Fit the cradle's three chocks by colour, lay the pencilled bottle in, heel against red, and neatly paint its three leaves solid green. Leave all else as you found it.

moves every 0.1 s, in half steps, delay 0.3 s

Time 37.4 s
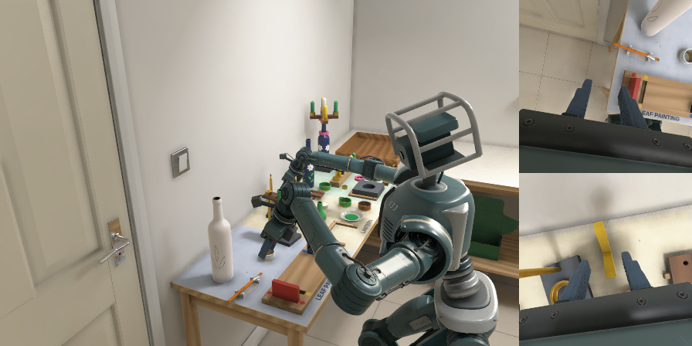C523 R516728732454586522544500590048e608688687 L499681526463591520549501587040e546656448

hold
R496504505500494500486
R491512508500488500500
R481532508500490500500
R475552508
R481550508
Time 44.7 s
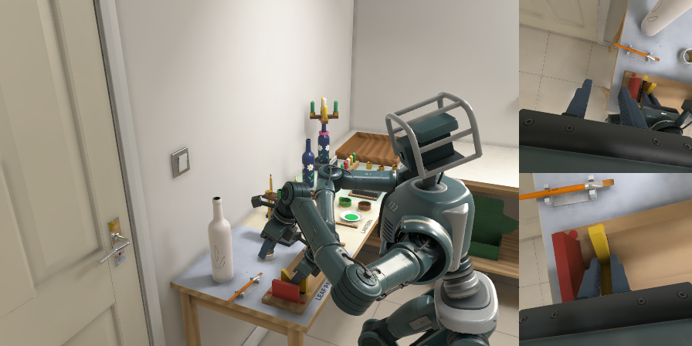C523 R519733565455586524548500588015e555668622 L499681525463591520549501587040e546656448

R498506499502500501500
R498512499
R498512499
R500510500
R501508498
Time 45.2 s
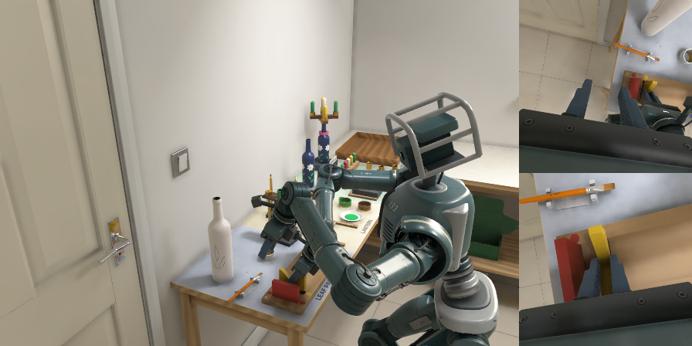C523 R517733565455586524548500588015e555668623 L499681526463591520549501587040e546656448

R501508498
R500510500
R500516500
R500522500
R500524500
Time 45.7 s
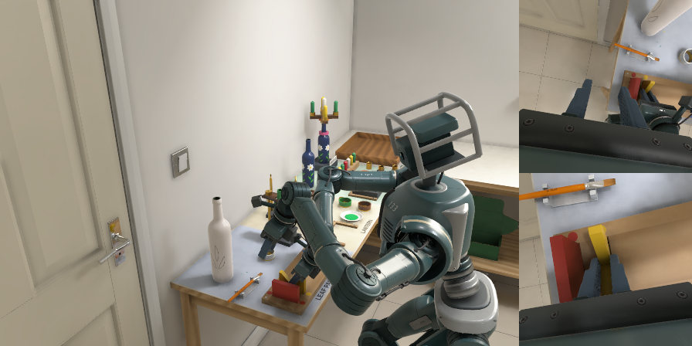C523 R517735565455586524548500588015e555669622 L499681526463591520549501587040e546656448

R500522500
R500518500
hold
hold
R500508500
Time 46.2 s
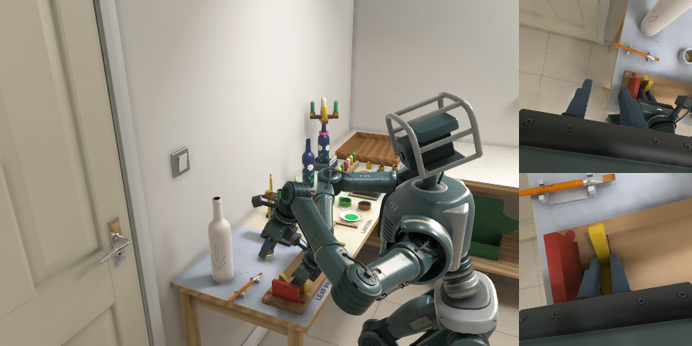C523 R517738565455586524548500588015e555671622 L499681526462591520549501587040e546656448

R500504500
R500502500
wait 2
R500502500500500497525 L487510513509508502540
L473522530516518506540
L458534548524528509540
R500496500 L449542562533536514540
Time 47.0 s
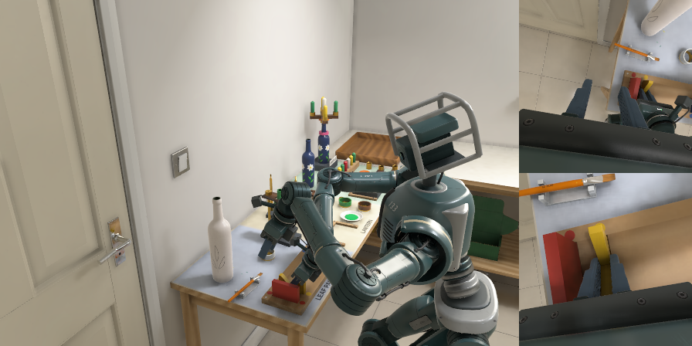C523 R517738565455586525548500588016e555671622 L499681526462590521549500587040e546656448

R500482500 L445546566536538519540
R502464501 L442546567536538522540
R507442511 L443544569538538523532
R512428520 L444544568539538525500e475536521
R520428535498500499500 L447542565537534528500
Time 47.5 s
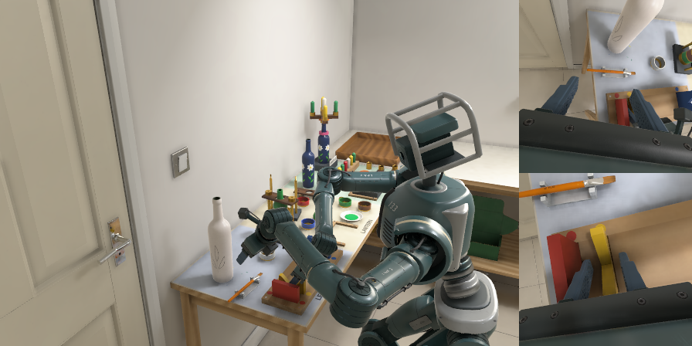C523 R517736565456586524548500588040e555670622 L486692541465575555574487566082e545663448

R527434546 L448542560537528528500
R531438554500502497500 L449542559537526528500
R533436558500502497500 L447542558535526529500
R534436559500500497500 L456534547531520525500
R537436562500502497500 L469526534525514520500
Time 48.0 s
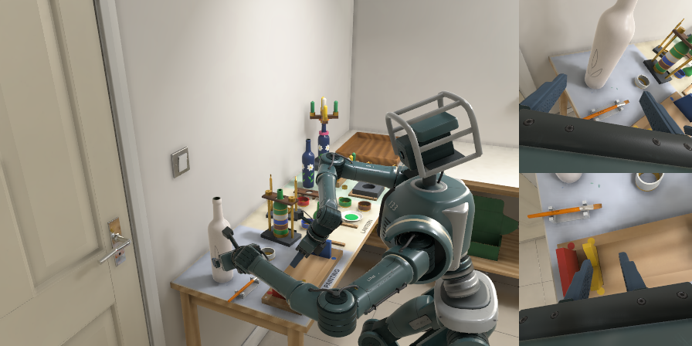C523 R523717573456587523548501588040e557660632 L471703560474542587594489533110e538676455

R537434562500502497500 L483514520515506513500
R537432562498500496500e550456562 L494506508506502505500
R539432563499502494500e561440558
R537434562e562450554
R536434561500502497500e563462552
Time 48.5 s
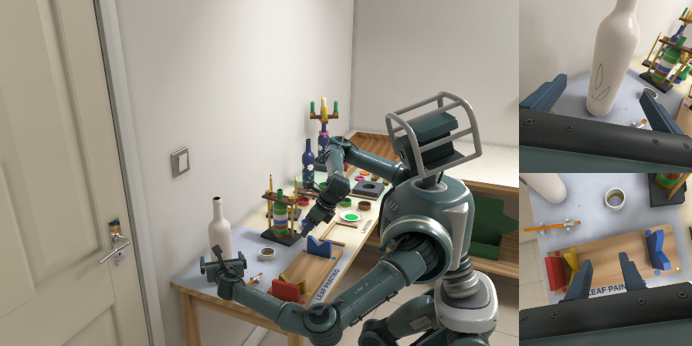C523 R533699590458588523549501587040e566651649 L463710569482517597598500518110e532697469

R536434563e575458551
R537434562500500497500e574466545
R538434560499500494500e572478541
R536436561e577476535
R534436559500502497500e573482531
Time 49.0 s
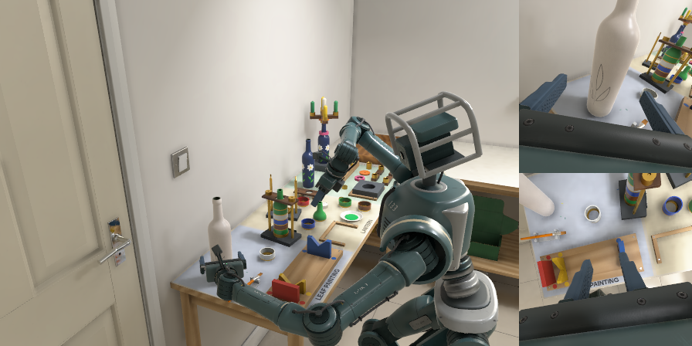C523 R543680607460589522549501587040e584638665 L463710569482517597598500518110e532697470

R532446550500502497500e559488523
R522462533e547486513
R510478519e530488504
hold
hold
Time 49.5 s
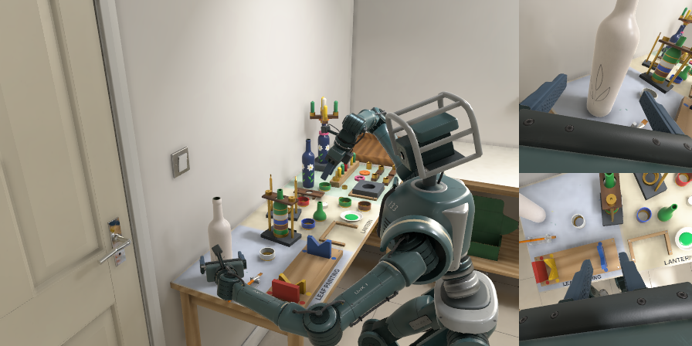C523 R553664622463590521549500587040e604632675 L463710569482517597598500518110e532697470

hold
R500500500 L503502518500500500490
L504504539
L499508564
L492512579
L489514579
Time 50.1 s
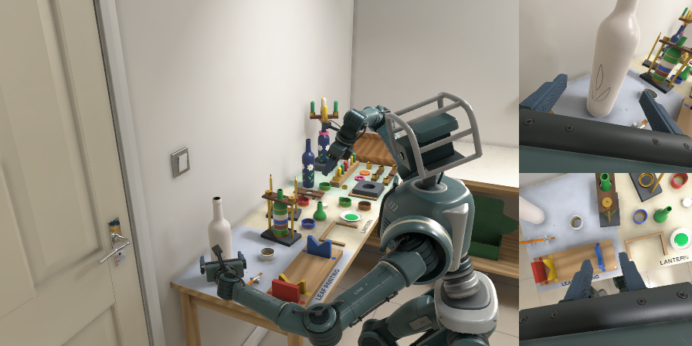C523 R553662624463590521550500587040e608631676 L463710571482517597598500518105e532698470

L488512571
L490510554
L494508536
L498504519
hold
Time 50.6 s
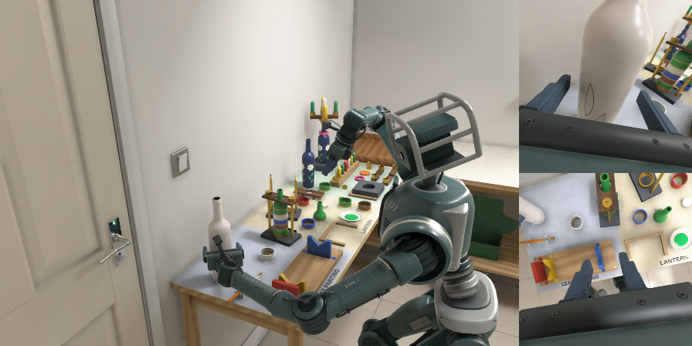C523 R553662624463590521550500587040e608631676 L461713590483517597598500518100e526700486

hold
L500500500498500499460
L500500500498500499460
L500500500500500500460
L501500498500500500460
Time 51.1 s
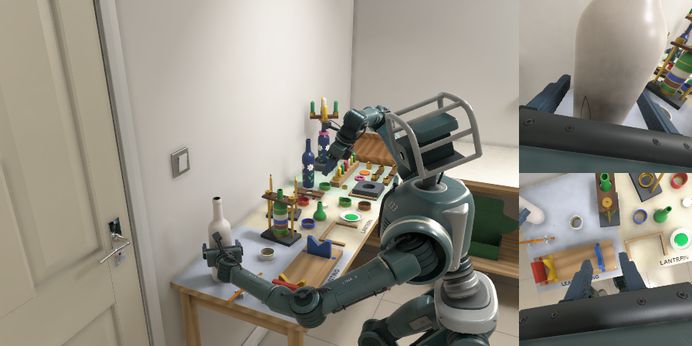C523 R553662624463590521550500587040e608631676 L460714595482517597598501518100e525700491

L500500500500500500460
L500500500500500500490
L500498500500500500490
L500480500500500500490
L506460499499500502500
L527444499488496511500
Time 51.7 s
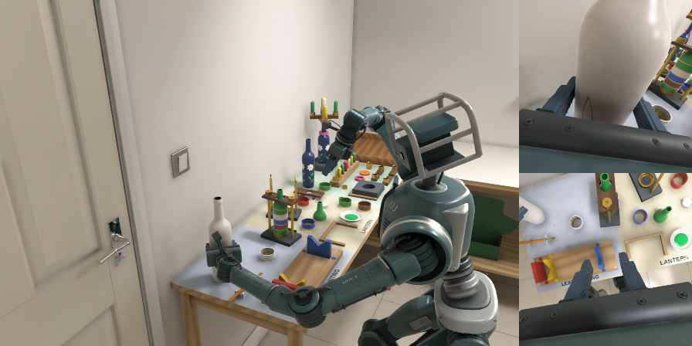C523 R553662624463590521550500587040e608631676 L460714595482518597598500518076e525700491

L549446497475492518500
L556462495471492520500
L555482493472494518500
L553492495473496517500e502386488
L549490497474498515500e506388505
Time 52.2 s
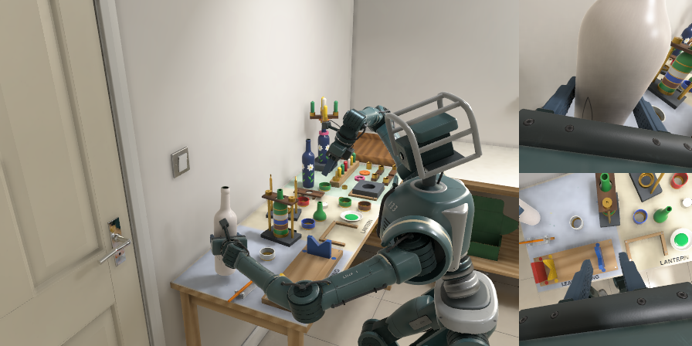C523 R553662624463590521550500587040e608631676 L466705595477527594597509521076e523687483

L546492494477500512500e511404509
L545492493477498512500e510446500
L542494493477496512500e505490494
L550492492470498514500e504492495
L572492492459500518500e505464512
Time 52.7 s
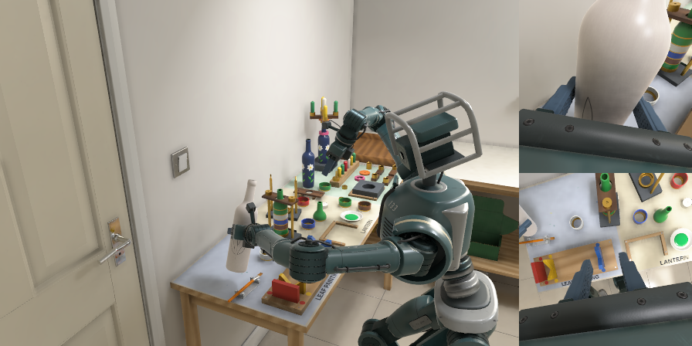C523 R553662624463590521550500587040e608631676 L480703593469546583593530519076e524656480

L586490490451502522500e507438532
L588496487447502521500e509430549
L587508486445504517500e511430566
L585522488445506514500e513436581
L584534489444508511500e515446595
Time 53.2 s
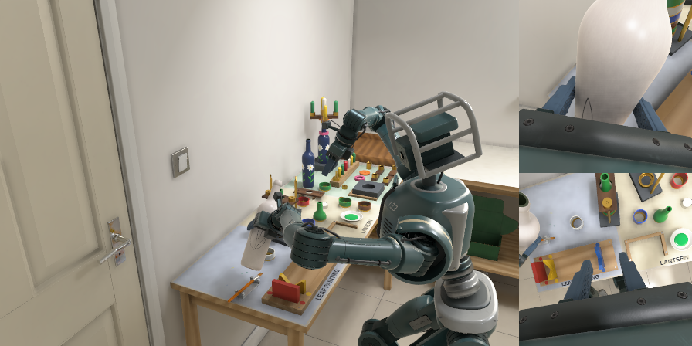C523 R553662624463590521550500587040e608631676 L497702590459565563587549506076e526648482

L581548489444510508500e515462608
L573558490449510505500e513482610
L562562491456508503500e513496601
L542554493470504501500
L521546497487502500500
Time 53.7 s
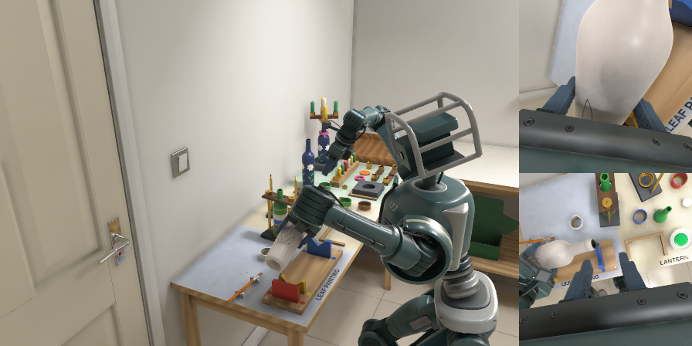C523 R553662624463590521550500587040e608631676 L520709586451583526579555472076e529632505

L506530499
R500500500 L502512501498500499500
L502500501
hold
hold
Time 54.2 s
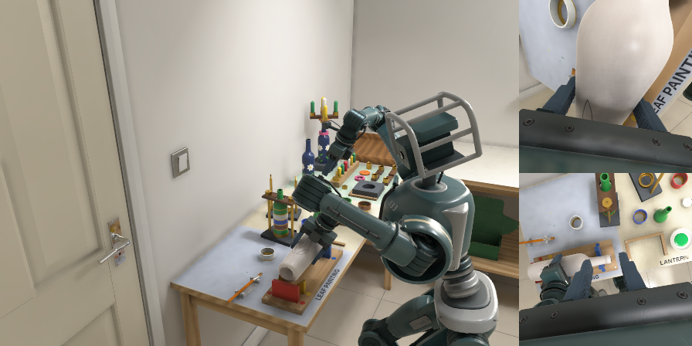C523 R553662624463590521550500587040e608631676 L529723585451587508577547457076e530635522

L492514491493494505500
L487528484487490510500
L490524487
L497510495497498503500
L500502497
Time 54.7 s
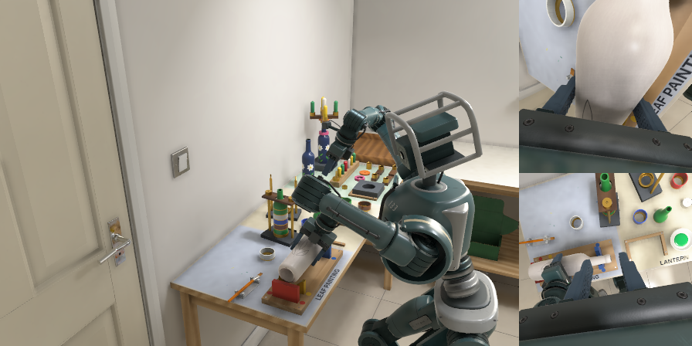C523 R553662624463590521550500587040e608631676 L528725584450586505577547457076e530635524

hold
L500498500
hold
L500500500500500500527
hold
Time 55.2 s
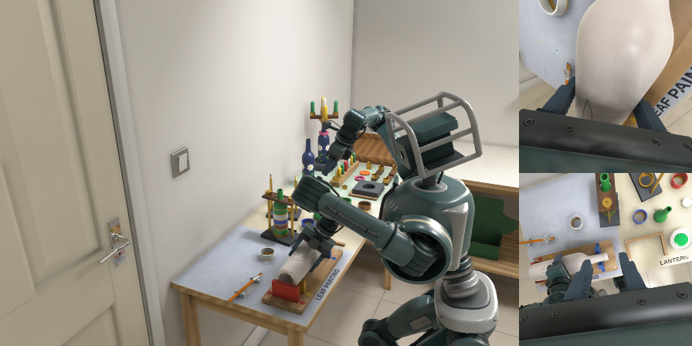C523 R553662624463590521550500587040e608631676 L527729582447585500577548458076e530637528

hold
hold
hold
hold
hold
hold
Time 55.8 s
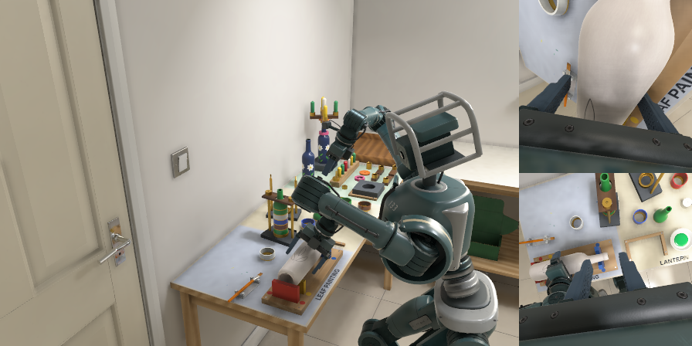C523 R553662624463590521550500587040e608631676 L527729582447585500577548458103e530637528

L503498500
L511482499
L521464499501500498500
L521442499505502494500
L509428495507504488500
L475430490516510477500
L441440487525514466500e479514356
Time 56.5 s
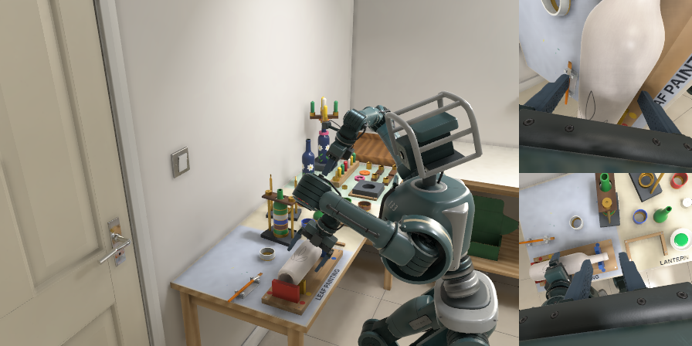C523 R553662624463590521550500587040e608631676 L529725582447585500577548458103e531635527

L425448485529514462500e482538355
L422452485530516460500e487556378
L419466485530516460500
L417482484531516463500
L422510485529518462500
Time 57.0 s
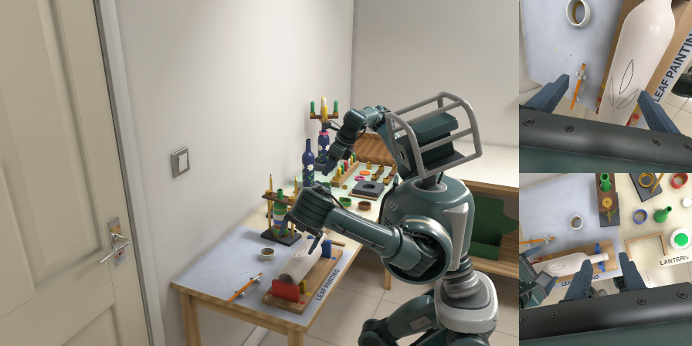C523 R553662624463590521550500587040e608631676 L521707580470593520584535458103e528635497

L425534487529518462500
L434558489526514465500
L439572489524512468500
L445578491521512471500
L450576492520512472500
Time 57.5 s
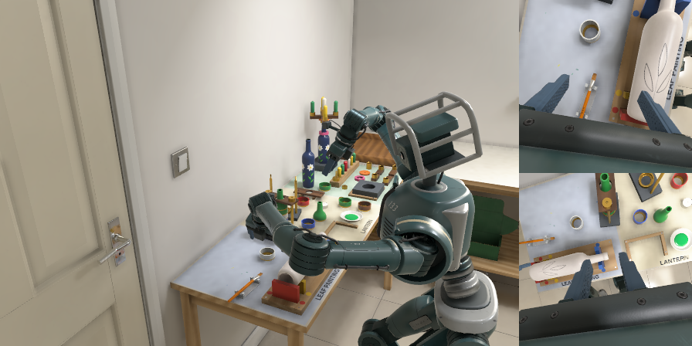C523 R553662624463590521550500587040e608631676 L499706576512587548586515452103e524657481

L460560493517510480500
L473540496511506486500
L486520499505502494500
hold
hold
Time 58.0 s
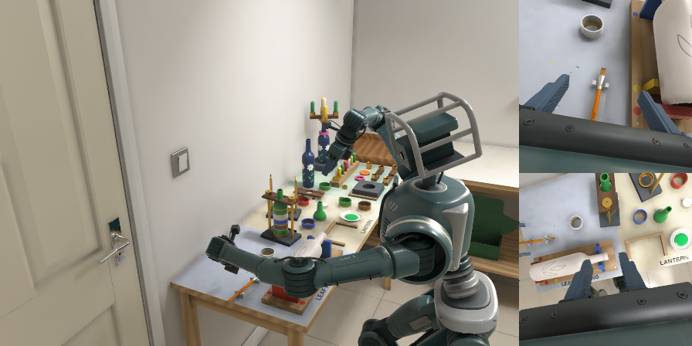C523 R553662624463590521550500587040e608631676 L485725574540568561583501444103e520678491

L505516504499500502460
L508536509500500500460
L511552515500500500460
L511558515499500502460
L508550509499500502460
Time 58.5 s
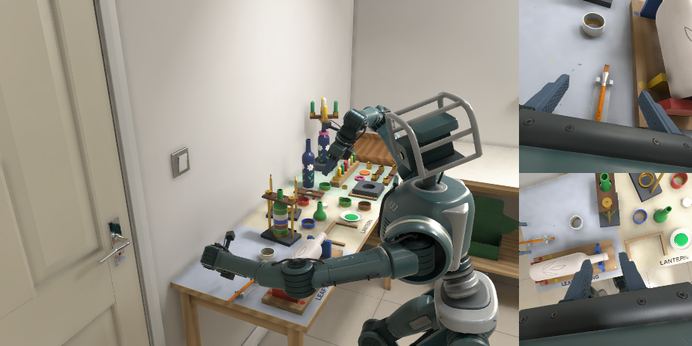C523 R553662624463590521550500587040e608631676 L483729574543566562582500443103e520681495

L502534504500500500460
L499516502500500500462
hold
hold
hold
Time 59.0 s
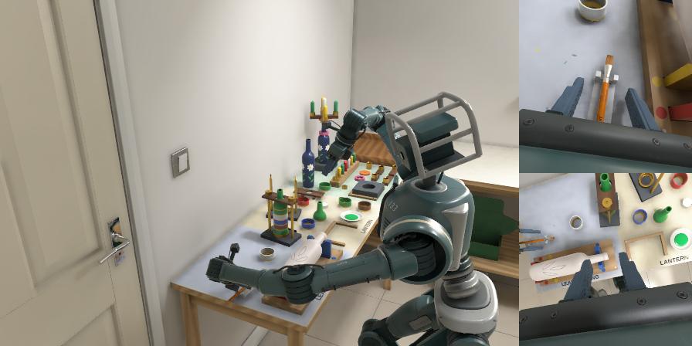C523 R553662624463590521550500587040e608631676 L486741577543566562582500443059e520688498

hold
hold
L500500500500500500470
hold
hold
hold
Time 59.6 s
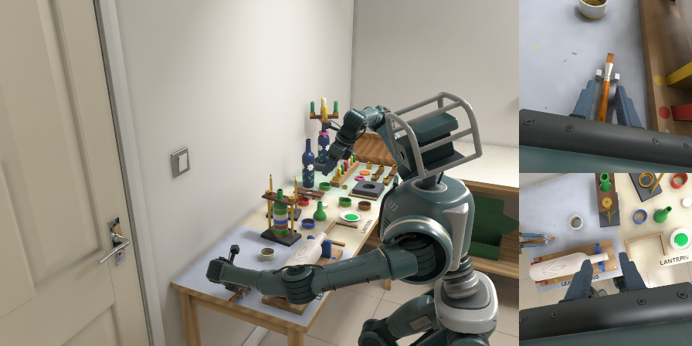C523 R553662624463590521550500587040e608631676 L486742577543566562582500443030e520688498

hold
hold
L500490500
L500474500e498480493
L502454507e496470492
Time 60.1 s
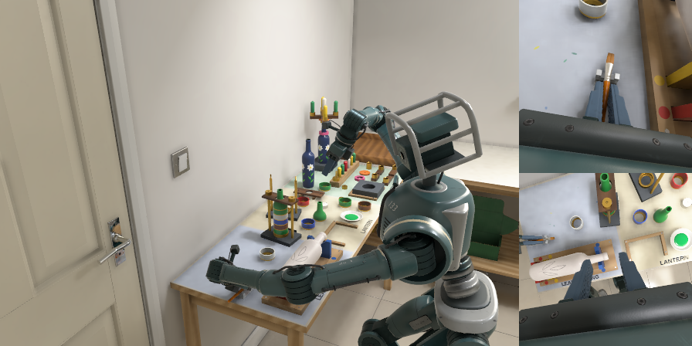C523 R553662624463590521550500587040e608631676 L486742577543566562582500443009e520688498

L506434518e495464493
L510422529
L514418537
L515416541
L515418541
